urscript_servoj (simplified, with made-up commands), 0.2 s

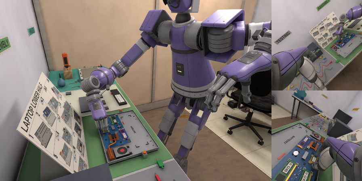R joints 57 26 -42 82 72 -69 -45, 491 -57 34, -7 6 -100, 27 96 4, 12, tips 15 28 124, 15 67 125, 6 44 72, -10 41 63. L joints 86 116 -58 127 113 -55 -14, 324 381 317, 0 0 -100, -90 44 0, 96, tips 15 12 123, 21 -106 124, 4 -106 125, -13 -107 122. Torso joints 475. Base. Camera 750 538 528, -54 -72 -43, -80 60 -1
right: servoj([0.9913, 0.4560, -0.7395, 1.4252, 1.2581, -1.2104, -0.7827])
right: rq_move(223)
right: set_thumb([0.015, 0.028, 0.124])
right: set_index([0.015, 0.067, 0.125])
right: set_middle([0.006, 0.044, 0.072])
right: set_ring([-0.010, 0.041, 0.063])
left: servoj([1.4991, 2.0245, -1.0137, 2.2193, 1.9659, -0.9638, -0.2466])
left: rq_move(0)
left: set_thumb([0.015, 0.012, 0.123])
left: set_index([0.021, -0.106, 0.124])
left: set_middle([0.004, -0.106, 0.125])
left: set_ring([-0.013, -0.107, 0.122])
set_torso([0.475])
set_base([0.000, 0.000, 0.0000])

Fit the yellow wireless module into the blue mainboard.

right: servoj([0.9971, 0.4636, -0.7335, 1.4488, 1.2629, -1.2239, -0.7644])
right: rq_move(209)
right: set_thumb([0.015, 0.024, 0.124])
right: set_index([0.015, 0.068, 0.125])
right: set_middle([0.006, 0.044, 0.074])
right: set_ring([-0.010, 0.040, 0.065])
left: servoj([1.4983, 2.0242, -1.0154, 2.2193, 1.9647, -0.9627, -0.2467])
set_base([0.000, 0.000, -0.0003])
